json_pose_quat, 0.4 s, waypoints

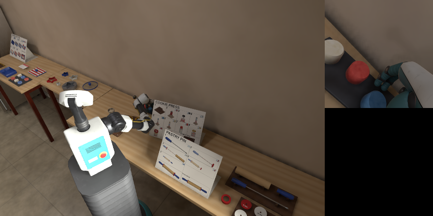R 440 -640 38, 0 1 -100, 54 -84 -1, 58, tips 15 10 124, 24 83 126, 6 84 125, -10 40 66, -22 39 59. Base. Camera -1002 87 1380, 66 -39 -64, -55 -83 -6
{"arm": {"position": [0.440, -0.640, 0.038], "rotation": [0.003, -0.960, -0.279, 0.000], "gripper": 0.058, "thumb": [0.015, 0.010, 0.124], "index": [0.024, 0.083, 0.126], "middle": [0.006, 0.084, 0.125], "ring": [-0.010, 0.040, 0.066], "little": [-0.022, 0.039, 0.059]}, "base": [0.000, 0.000, 0.000]}

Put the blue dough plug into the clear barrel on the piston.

{"arm": {"position": [0.439, -0.639, 0.038], "rotation": [0.002, -0.961, -0.278, 0.000], "gripper": 0.048, "thumb": [0.015, 0.015, 0.124], "index": [0.024, 0.078, 0.126], "middle": [0.006, 0.079, 0.125], "little": [-0.021, 0.039, 0.059]}}
